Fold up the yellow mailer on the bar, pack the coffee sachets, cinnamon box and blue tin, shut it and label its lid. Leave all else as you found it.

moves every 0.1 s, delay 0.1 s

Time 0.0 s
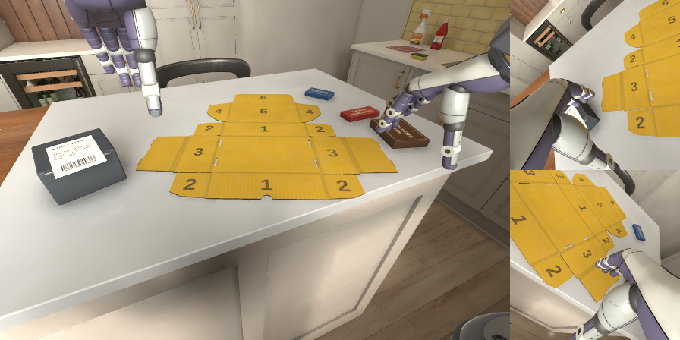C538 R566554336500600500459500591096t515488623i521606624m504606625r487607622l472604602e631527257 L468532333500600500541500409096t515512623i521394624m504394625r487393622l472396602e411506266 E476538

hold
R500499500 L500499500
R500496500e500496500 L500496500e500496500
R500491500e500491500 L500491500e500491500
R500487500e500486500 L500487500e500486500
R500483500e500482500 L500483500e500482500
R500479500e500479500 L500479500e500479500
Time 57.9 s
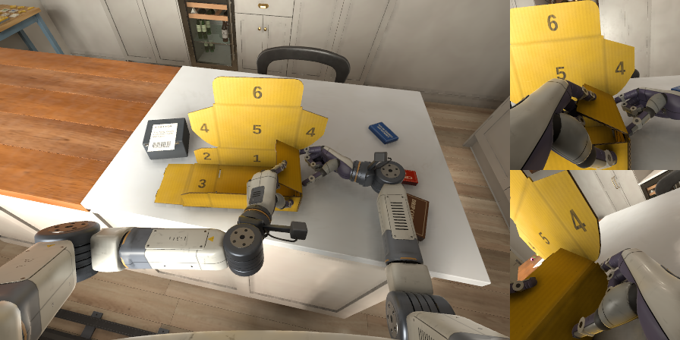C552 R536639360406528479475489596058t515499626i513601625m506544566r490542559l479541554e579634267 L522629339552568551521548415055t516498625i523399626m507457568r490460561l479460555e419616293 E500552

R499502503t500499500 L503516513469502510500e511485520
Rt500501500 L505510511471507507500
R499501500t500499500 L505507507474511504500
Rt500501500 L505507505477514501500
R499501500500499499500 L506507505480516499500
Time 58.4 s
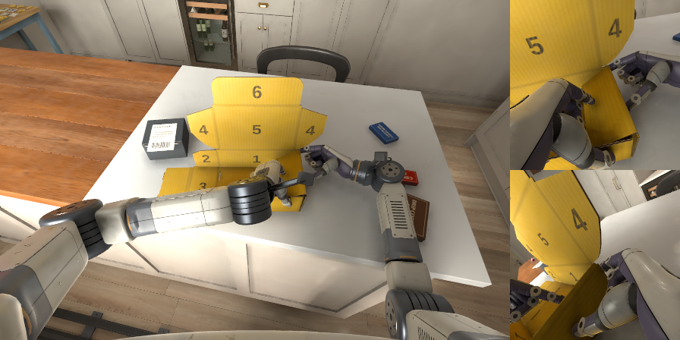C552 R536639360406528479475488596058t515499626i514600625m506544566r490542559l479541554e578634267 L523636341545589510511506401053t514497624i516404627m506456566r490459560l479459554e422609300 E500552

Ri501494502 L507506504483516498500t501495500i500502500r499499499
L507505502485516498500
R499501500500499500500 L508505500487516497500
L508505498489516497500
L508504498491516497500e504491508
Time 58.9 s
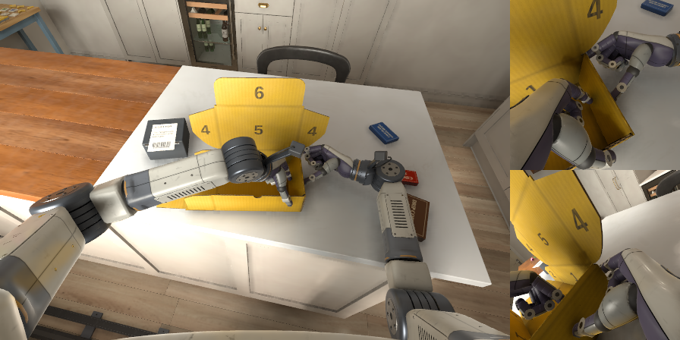C552 R536639361407529479475488596056t515500626i514598626m506544566r490542559l479541554e579634267 L526639341545585474485478404054t516497624i513401625m506456566r490458559l478459554e421604304 E500552

Ri501495501 L508503498492514497500
L506503499495509498500
hold
hold
L504500498500505505500t499494501
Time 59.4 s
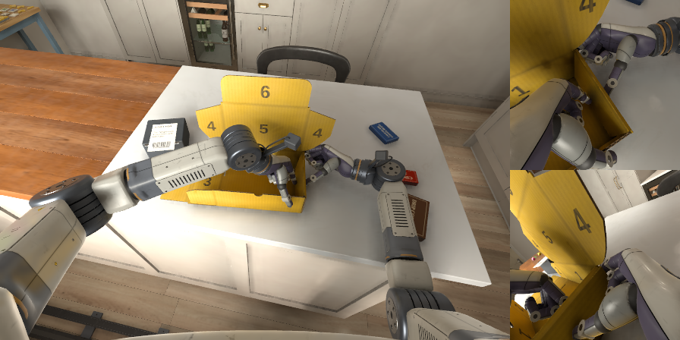C552 R537639361407529478474488596058t514497625i515596626m506544566r490542559l479541554e579634268 L527639340542581459470470409055t516498624i511401625m506456566r490458559l478459554e422601306 E500552

L505498497501507511500t499497501i504503501m500501502r500501501l501501501
L505497497498506511500t499503501i504502501m500501505r500502503l501502503
R498502500 L504496498494505508500t499509500i503499500m500501507r500502504l500501503
L503495498491505507500t500510500i504497500m500500506r500502504
L503494499490506508500t500508499i504496500r500500502l500500502
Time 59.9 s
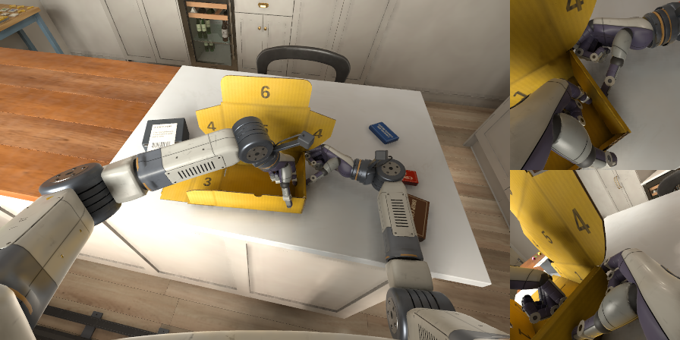C552 R536639360407529478473488596059t515496625i515595627m506544566r490542559l479541554e578634267 L527638339529585456470464412058t515502625i512401625m506457571r490460562l479461556e427597310 E500552

L502493501490511509500t500505499i505496499r500500502
L501493503491518509500t500504499i505495499l500500502
L497494504496528507500i506495499r500499501
L494495505500534503500r500499501
L494496505502533500500i506497500
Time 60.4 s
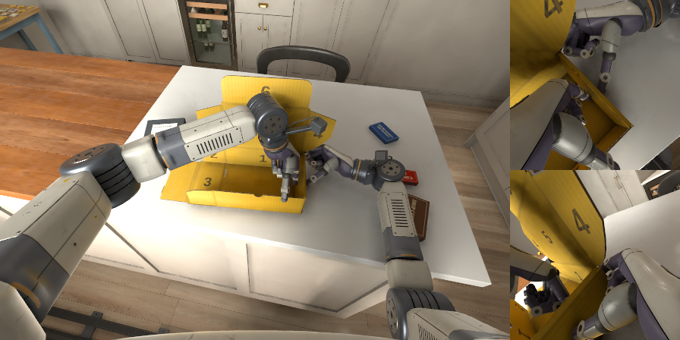C552 R536639360407529478473488596059t515495625i515595627m506544566r490542559l479541554e579634267 L526636340504580441458447426071t515511623i513394623m506457574r490460565l478460559e437590316 E500552

L496498504503529500500l501501501
L498499504503526500500i505498499
L498500504504525499500i505498499
L497503505505528495500
L495506506507529489500e493502499
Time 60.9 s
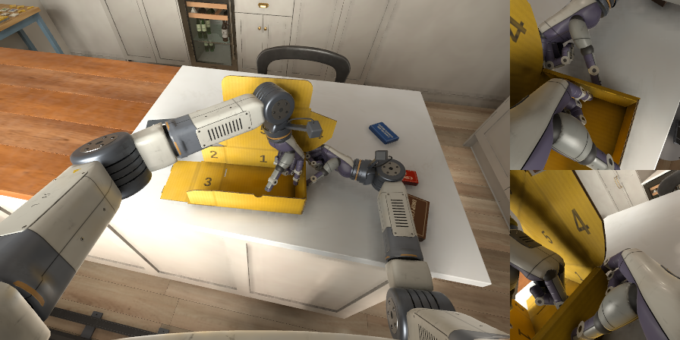C552 R536639360407529478473488596060t515494625i515594627m506544566r490542559l479541554e579634268 L521635343476583449429449451071t515512623i516397625m506457574r490460566l479461560e443586318 E500552

L494511505507523482500i503493497
L494515502505515476500i502491497
L495517501503509473500i501490496
L497518500502507472500i501489496
L500518500502505475500i500489495
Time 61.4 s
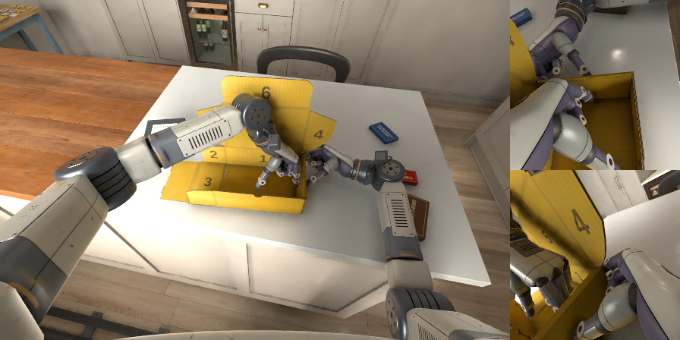C552 R536639360407529478473488596060t515494625i515594627m506544566r490542559l479541554e579634268 L519641346489593466406480473070t515512623i518399625m506457574r490460566l479461560e433594313 E500552

L502517500502503478500i500488495
R498502502 L503515499502502484500i500487495
R497502503 L503514499502501490500i499486494
R497502504 L504510499501501495500i499486494
R498502505 L504508499501501497500i499486494
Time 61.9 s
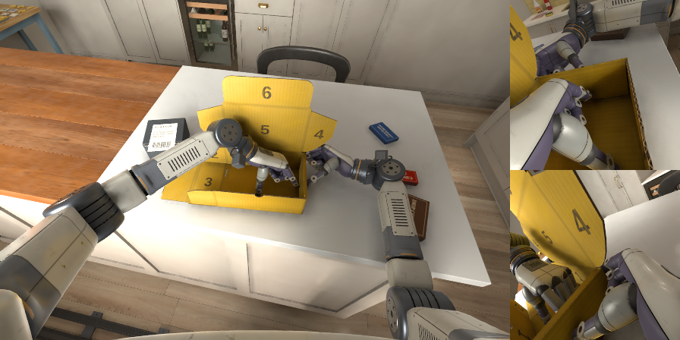C552 R537639361407529477473488596060t514493624i515594627m506544566r490542559l479541554e579634268 L519647347519593469403513478071t515513623i516397625m506457574r490460566l479461560e426606304 E500552

R504502505 L503508499
R513501504 Li500484493
R529501501 Lt499497501i500483493
R542499497501499499500 Li499483492
R543493490504494495500 Lt497498501
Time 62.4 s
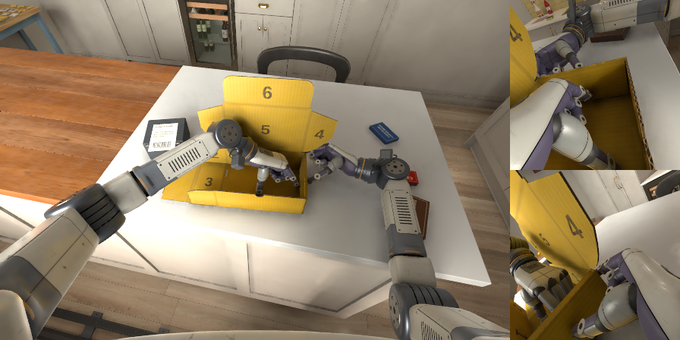C552 R542639361407529478473488596055t515499626i515593627m506544566r490542559l479541554e582633269 L520647347519593470403513479071t517513623i516397625m506457574r490460566l479461560e427606304 E500552

R535486484507488491500t500496499i500504499m500500508r500499507l500498506 Li498484492
R520483479509484488500t500501500i500499500m500500506r500499505l500498504
R508481477510481486500t500501500i500499500m500500502r499500501l500500501 Lt497498500i499485493
R501481477510480485500m500500497r500500497l501501498 Li499487495
R500481478510481485500t500498499i500503499m500500503r500500502l501500502 Lt497497501i499490497
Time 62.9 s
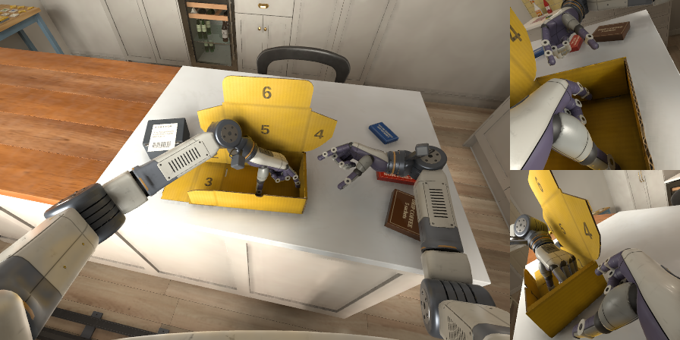C552 R556633352419546464452482586054t515499626i515593627m506544572r490541564l478539557e594628271 L519647347519593470403513479072t516513623i515396623m506457574r490460566l479461560e427606305 E500552

R500484480509483487500t500499500i500501500m500500503 Lt496497501i499493498
R500488485507487491500t500502500i500498500m500501500r499500500l500499500 Li499495499
R501494493504493495500t500499500i500501500m500500501r500500501l500500501 Li499496499
R501499499t500503500i500498500m500500499r500500499l500500499 Lt496496501i500497499
Rm500500497r500501498l500501498 Li500498499
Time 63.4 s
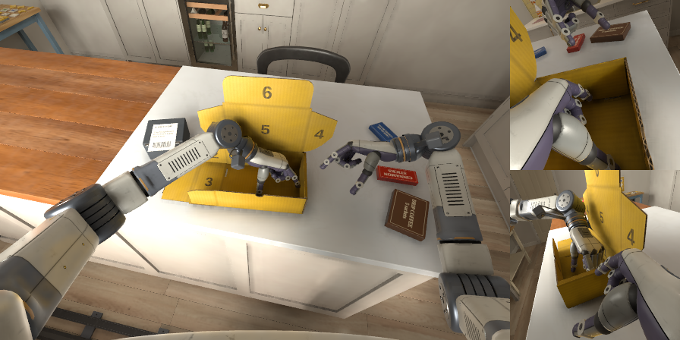C552 R556626343440566455429483569054t515499625i515593627m506544572r490540564l479539558e600624273 L520647347520593470403514478072t516514623i515397624m506457574r490460566l479461560e427606305 E500552

Rm500500497r500500497 Li500498499
Rt500495499i500505499m500500503r500499502l500500502 Li500499500
Rt500495499i500505499 Lt495494501i501500500
Rr500500502 Lt495493502i501501501
Rr500500501 Li501501501
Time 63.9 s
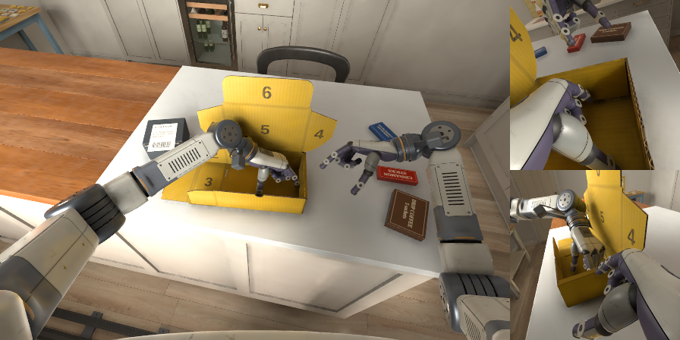C552 R556626343440566454429483569057t515498625i515596626m506544573r490540565l478539559e600623272 L520647347520593470403514478072t516515622i514400625m506457574r490460566l479461560e426606304 E500552

L500501501500500500500t495492502i501501501
Rr500500501 Lt495491502i501501500
Lt495493502
hold
Lt497496501
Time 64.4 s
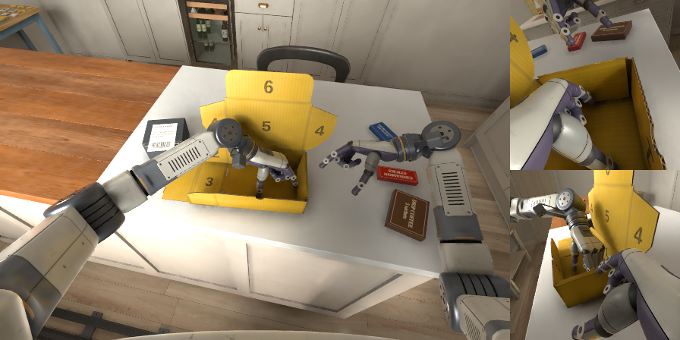C552 R556626342440566454429483569059t515496625i515597626m506544574r490540566l478539559e600623272 L520647347519593470403512477066t514510623i516404626m506457574r490460566l479461560e426605304 E500552

hold
Lt498497501
Lt498498500i500499500
hold
Lt499499500
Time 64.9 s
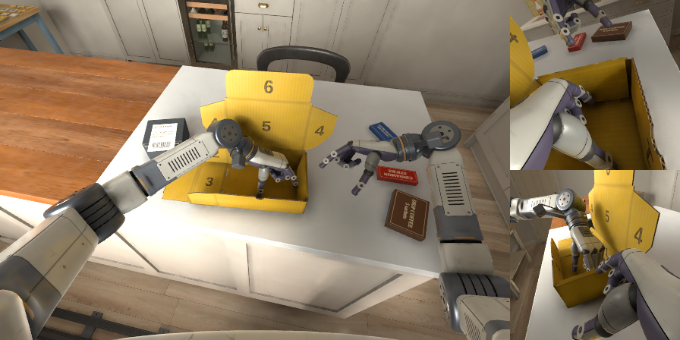C552 R556626342440566454429483569059t515496625i515597626m506544574r490540566l478539559e600623272 L520647347520593470403513477065t513510623i516404626m506457574r490460566l479461560e426606304 E500552

R500500500 L502505499500501498500i500499500
L503509497500502497500t500499500
R500500500 L503511497
L502511497500501498500t500497501
L501511497
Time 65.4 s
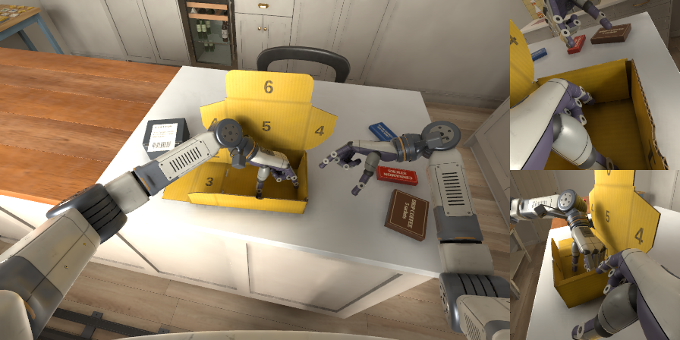C552 R556626342440566455429483569059t515496625i515597626m506544574r490540566l478539559e600623272 L520647347520593470403514479068t514514622i515405626m506457574r490460566l479461560e427606305 E500552

Lt500495502
Lt500494502i501497499
Li501496499
hold
R500499500 Lt500494502
R500499499
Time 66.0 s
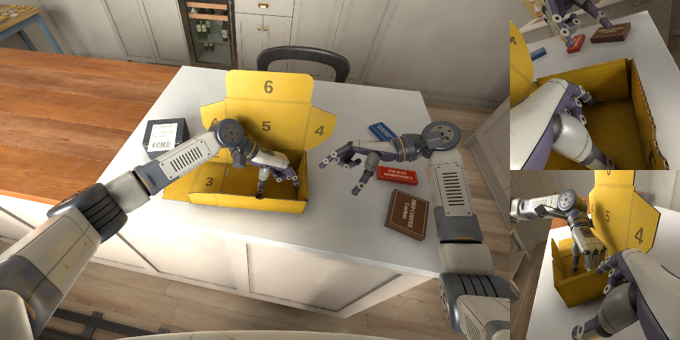C552 R556626342440566454429483569059t515496624i515597626m506544574r490540566l478539559e600623272 L520647347520593470403513479068t514514622i516405626m506457574r490460566l479461560e427606305 E500552

Lt500493502
R500500500
R500500501 Lt501493502
hold
Li500498500
Lt501492502
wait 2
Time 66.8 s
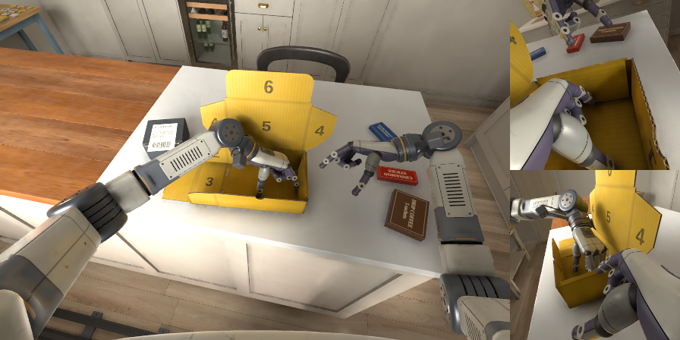C552 R556626342440566455429483569059t515496625i515597626m506544574r490540566l478539559e600624272 L520647347519593470403513479068t515513623i516405626m506457574r490460566l479461560e427606305 E500552

Li500497499
hold
Lt501491502i500496499
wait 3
Lt502493501
Lt501494501
Lt501495501
hold
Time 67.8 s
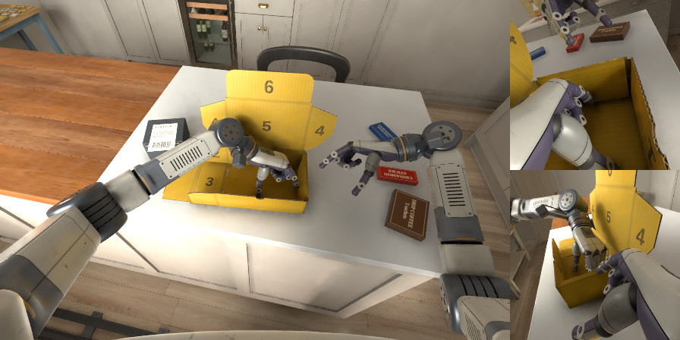C552 R556626342440566455429483569059t515496625i515597626m506544574r490540566l478539559e600624272 L520647347519593470403513479067t515512622i516403626m506457574r490460566l479461560e428606305 E500552

hold
Li499497499
hold
hold
hold
Li500498500
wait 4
Li500497499
hold
Li500496499
hold
Rt505503501i500503499m500500501
Rt533522500i502515495m499499515r500500505l500500501
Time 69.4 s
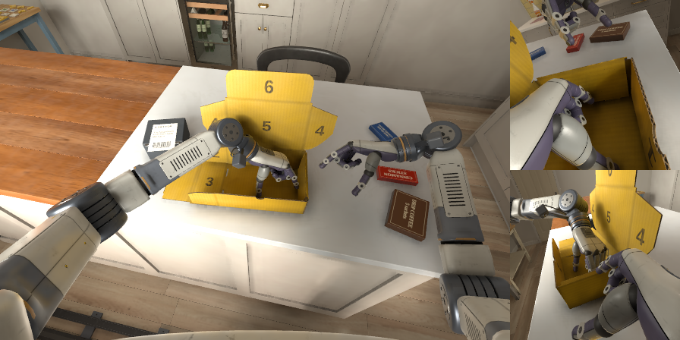C552 R556626342440566455429483569059t515496625i515597626m506544574r490540566l478539559e600624272 L520647347519593470403513479068t515512622i515403626m506457574r490460566l479461560e428606305 E500552

Rt554550487i506527488m498529545r498509534l499500516
Rt550573468i508535480m498582543r494552553l493522540
Rt515580454i509530478m499601512r492595529l483565535
Rt485561462m500574485r495587499l482580507
Rr499548482l488557485 Li501496499
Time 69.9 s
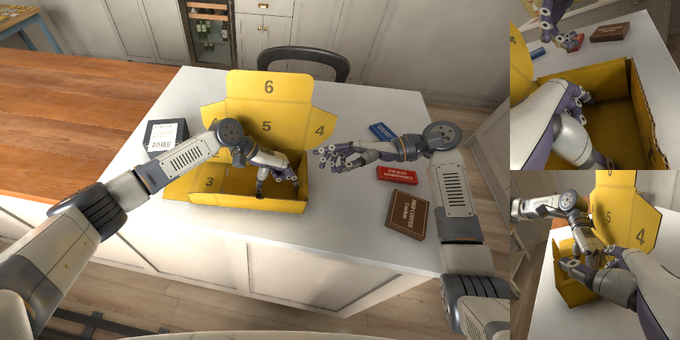C552 R556626342440566454429483569041t579571594i523635606m504619624r484591621l472564601e600624272 L520647347519593470403513479068t515512622i515403626m506457574r490460566l479461560e428606305 E500552

Rt488509497i501495504m500505495l497522485
Rt498495506i498460520m500474515r501493505l499503497
Rt499484515i495415506m501420512r503446517l502482512
Rt489474521i495412463m501399471r506406490l511437512
Rt475474519i497447445m501427444r506416450l517420478
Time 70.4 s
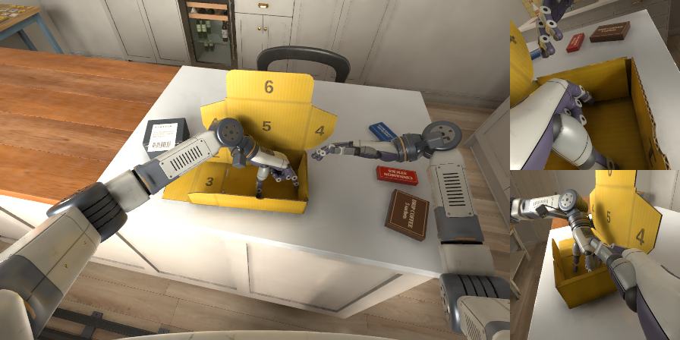C552 R556626342440566455429483569000t560595583i524595619m504612625r484620615l460615592e600624272 L520647347519593470403513479068t515512622i516403626m506457574r490460566l479461560e428606305 E500552

Rt478482511i499487461m500474451r504459440l514444453
Rt487488504l508481461 Li500497499
Rt490487502i498499496m500500493r500501489l503499486
Ri498500497m500501495r500500497l501500495
Rt496489497i498500497l500501496
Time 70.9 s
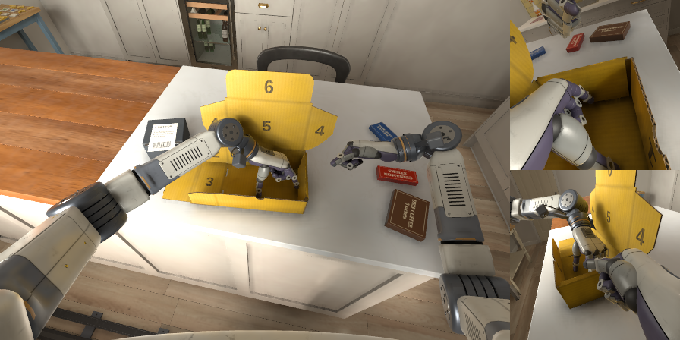C552 R556626342440566455429483569000t541578606i521543566m505539568r490538560l478536559e600624272 L520647347519593470403513479068t515512622i516403626m506457574r490460566l479461560e428606305 E500552

Rt498488499i499501498 Li500498500
Rt499495500l500501499
Rt498497500 Li500499500
R496501501503494496500
R489502500507486490500
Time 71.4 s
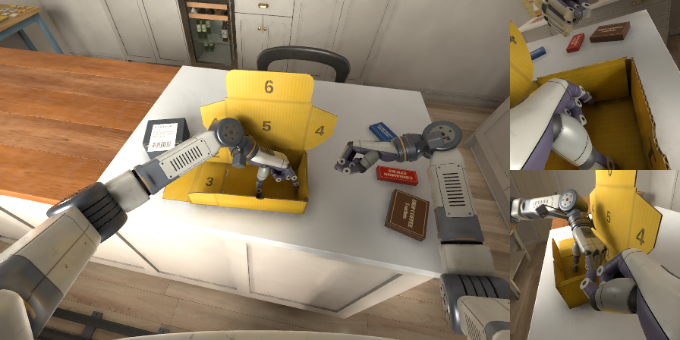C552 R556626342440566454429483569000t536565602i519543563m505540564r490538558l478538555e600624272 L520647347519593470403513479068t515512622i515403626m506457574r490460566l479461560e428606305 E500552

R483502500511480485500t499500500i501500500e506484522
R481503499512478483500e508481524
R481503499513478482500i501499500e510478523
R481503498513478483500i500499500e506479523
R481503498512478483500e505478523
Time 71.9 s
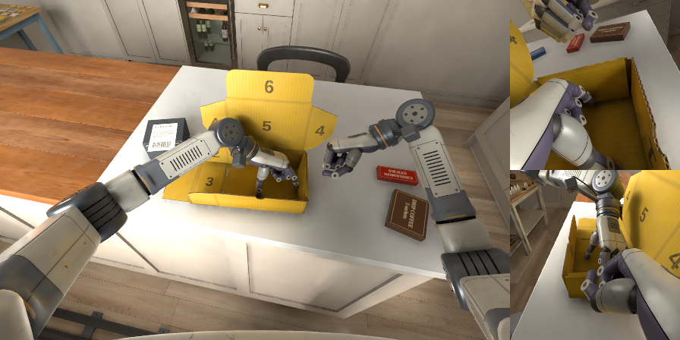C552 R549627341474585454409494540000t535564602i520543563m505540564r490538559l478538555e603616282 L520647347519593470403513479068t515512622i515404626m506457574r490460566l479461560e428606305 E500552

R481504497512479483500t500501499i501499500e500480523 Li500498499
R483510498511482486500e495488517
R485518498508486490500
R490521499504492494500
R496517501502497498500
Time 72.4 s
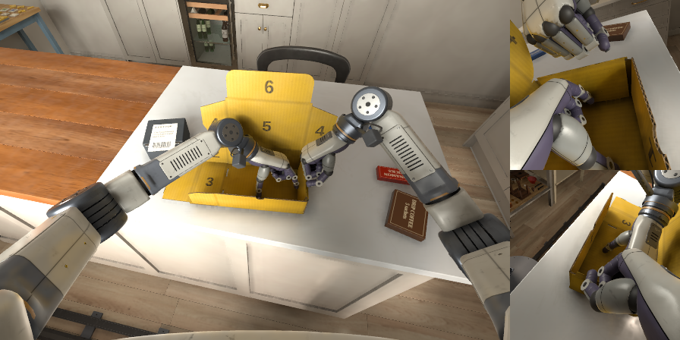C552 R541632340512594469401515508000t535565602i521542563m505540564r490538558l478538555e602609292 L520647347519593470403513479067t515512622i515404625m506457574r490460566l479461560e428606305 E500552

R500511501 L502507496500500497500i501499500
R501507501500500500500 L503501496499500499500i501500500
Rt498499503 L502498494499504500500i501501501
L500497492500510499500i500501501
R500505500 L500498490500516499500t500503500i500501501
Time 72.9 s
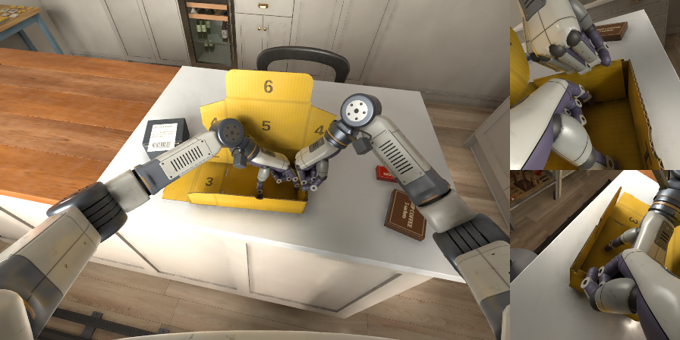C552 R540636340514595471401516505000t536567599i521542563m505540564r490538558l478538555e600610292 L520647346517593469402511481063t515508623i516404626m506457574r490460566l479461560e427605305 E500552

Rt497498505 L503500488500518499500t500504500
L506500491500514500500
Rt497498505 L509501495t500501500i500498499
R501508500t497497506 L508500499i500496499
R502511500t496497506 L505501500i500494499
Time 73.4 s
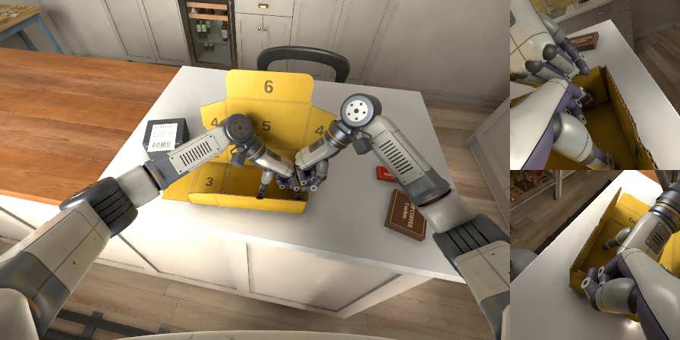C552 R540636340514595471401516505000t535567600i521542564m505540564r490538558l478538555e600610292 L521646341510594466401512504065t515512623i516407627m506457574r490460566l479461560e433604307 E500552

R502514500t496496506 Li500491498
R503517500 Li500490498
R503518500t496495507 Li500489497
R503518501t495494508 Li501488497
R502517501t495494509 L500500502i501487497
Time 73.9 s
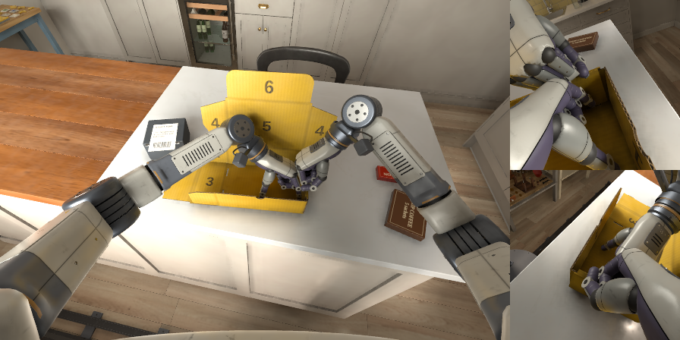C552 R540636341513595472401514505000t535568598i521542563m505540564r490538558l478538555e601610292 L522647341510594466401512504064t515512623i515409627m506457574r490460566l479461560e434604308 E500552

R502515500t494494510 L495501503499501499500
R502512501t494493510 L490501504i502488498
R502509501t494493511 L487502505
R501507501t493492511r499500500 L489504504500500499500i501496499
R501506501t493491511 L494509503i500498500
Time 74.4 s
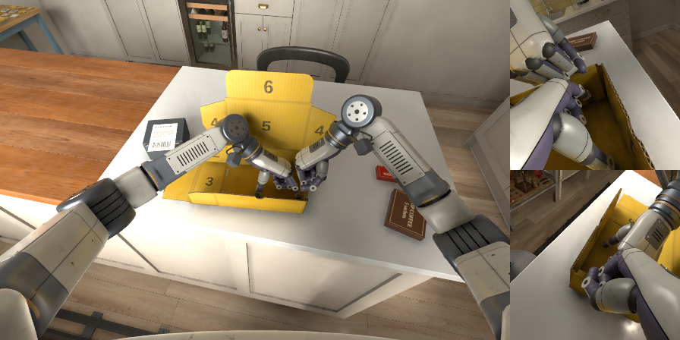C552 R540636341513595472401514505000t535568599i521542563m505540564r490538558l478538555e600610292 L518647341510593466401513504070t515512623i516397624m506457574r490460566l479461560e431605307 E500552

R502503501t493491511 L499509502500500498500i499498500
R502499501 Lt499500500
R503502502r501500500
R503509502t496492507 Li499498499
R505514502 Lt497500500i499497499
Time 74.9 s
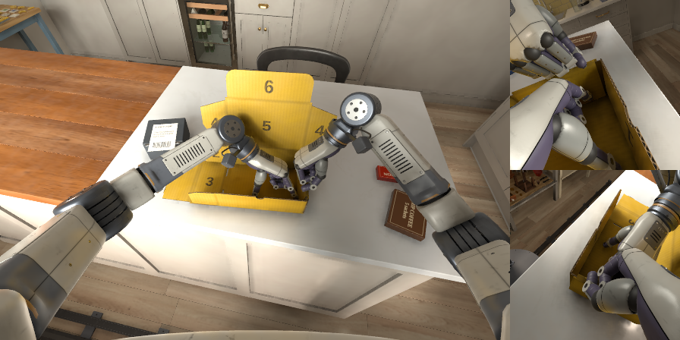C552 R539635340514595472401516505000t532565605i521542564m505540564r490538558l478538555e600609292 L517647342512593466401514505071t518512623i516397625m506457574r490460566l479461560e430605306 E500552

R505518502t497493506 Lt496500500i499496499
R505520502t497493507 Li499495498
R504521501
R503521501t496491510 Lt496499500i500495498
Rt495490511
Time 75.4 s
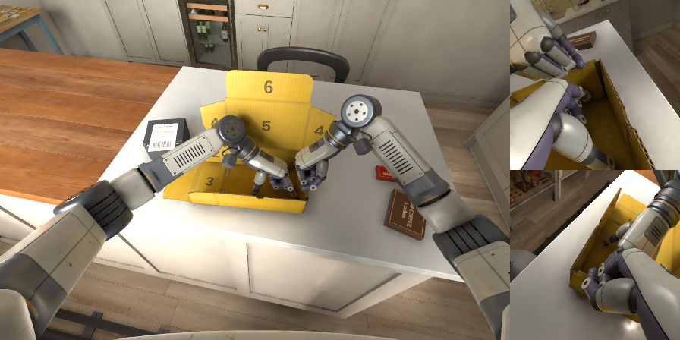C552 R540636341512595472401514505000t535567599i521542563m505540564r491538558l478538555e600610293 L517648342511594466401514505071t516513623i514397624m506457574r490460566l479461560e430605307 E500552

R502516501 Li501494498
R501510500t494489512r499500500
R500503501t494489513 Li501494498
R501496501 L500507503499500499500i501494498
R502495502t495490511 L500507502i500494498
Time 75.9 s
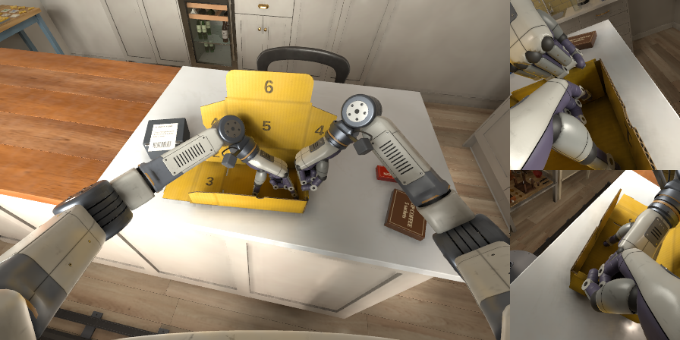C552 R540636341513595471401515505000t534565601i521542563m505540564r490538558l478538555e600610292 L517647342511593466401513504071t516512623i515396624m506457574r490460566l479461560e430605307 E500552

Rt497491508
Rt498492507 Lt494501499
Rt498494505
Rt499494505 Lt493501499
Rt500495504 L500506501t493501499
R506505502t500495503 L502503502500500500500i500497499
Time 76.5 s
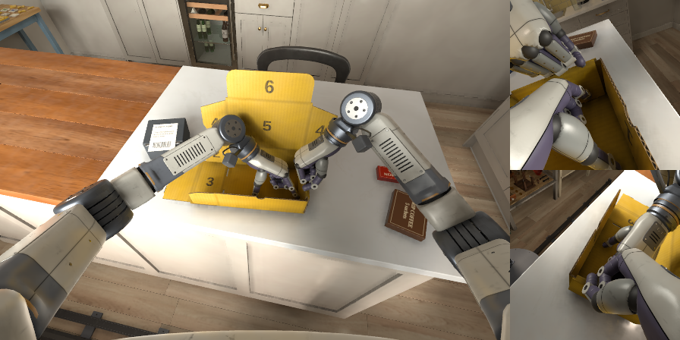C552 R540634340515595472402517505000t531562607i521542564m505540564r490538558l478538555e600609293 L517647341511593466401513504072t517511623i515393623m506457574r490460566l479461560e430605306 E500552

R508508503t501496503 L505500502500499502500t492502499
R508509502t501496502 L508498501500500502500i499498499
R506510501t501495503 L511498500500500502500
R504509500t500495503 L512500500t500499500
Rt499496504 L513501500t505499501
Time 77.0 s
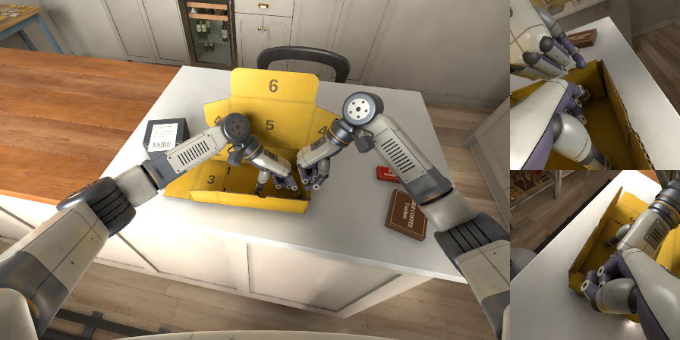C552 R541635341514595472401516505000t535564603i521542563m505540564r490538558l478538555e601609292 L519647341508594466401510504072t509513622i515396624m506457574r490460566l479461560e432604307 E500552

L514502499
Rt498497504 L512501500i500492497e506497503
Rt498498503 L508501500t502500500
Rt498499502 Li500491497
Rt498500501
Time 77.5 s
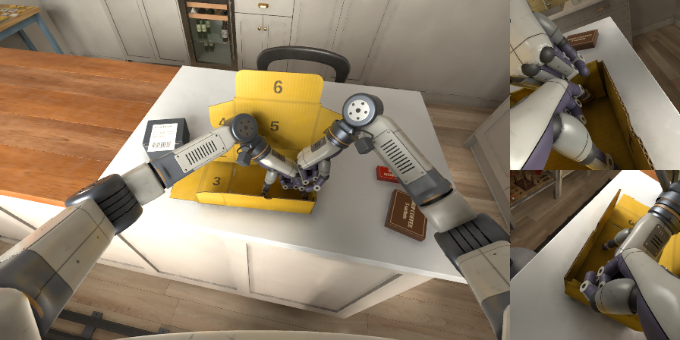C552 R541636341514595471401516505000t535562604i521542563m505540564r490538558l478538555e601609292 L523647341507594466400509504071t515512623i515396624m506457574r490460566l479461560e435603308 E500552

hold
Rt498501499m501500500
Rt498502499
Rt498502498 Li500497498
Li500497499
R504500500t499502498 Li500497499
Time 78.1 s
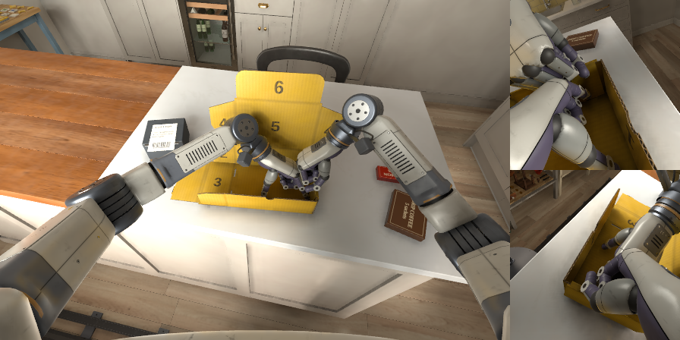C552 R542636341514595471402517505000t534563604i521542563m506540564r490538558l478538555e601609291 L523647341507594466400509504073t515512623i515393623m506457574r490460566l479461560e435603308 E500552

R510495500t499502498
R515495500500500500500t499502499 Li501498499
R517498500t500501499m499500500
R513504499t501501499 Li501500500
R507508499 Li500501500
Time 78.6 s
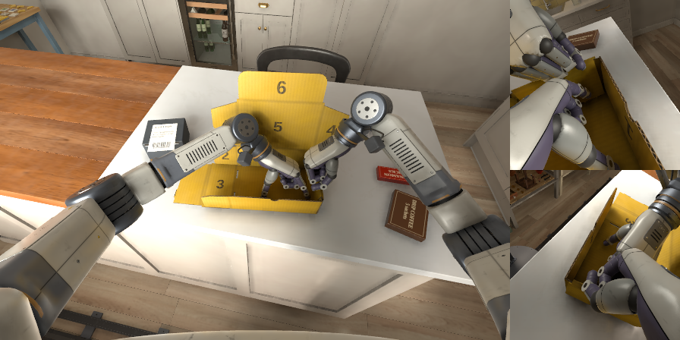C552 R546635340515595471402517505000t534564602i521542563m506540564r490538558l478538555e604608290 L524647341508594466401509504073t515512623i516392622m506457574r490460566l479461560e435603308 E500552

R502509500
R501509500 L500501500i500501500
R500509499t499499503 Li500502500
Li500503501
L503501501i500504502
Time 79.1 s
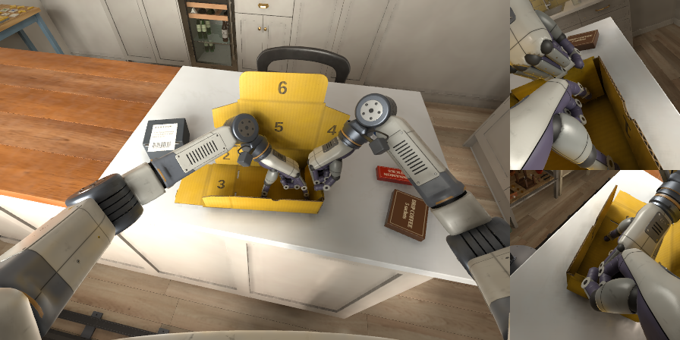C552 R548636341514595472401516505000t535567598i521542563m505540564r490538558l478538555e605608289 L524647341508594466401509504072t515512623i516394623m506457574r490460566l479461560e435603308 E500552

Rt498497505 L507501502i500505502
Rt498497506 L509501502500500501500i500506502
Rt498496506 L509501501i500505501
Rt497496507 L507501501
Rt497495507 L506501501
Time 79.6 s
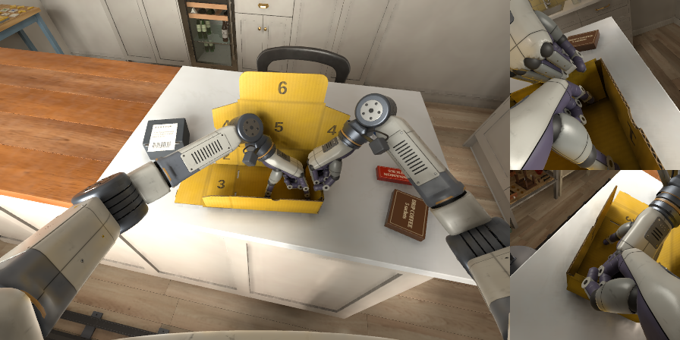C552 R548636341514595471401516505000t535567599i521542563m505540564r490538558l478538555e605608289 L527647341507594466400509504068t515512623i516403626m506457574r490460566l479461560e438603309 E500552

hold
hold
Rt497495506 L501500501
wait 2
Rt496495507
hold
Rt496494507
L501501503
Li500498499
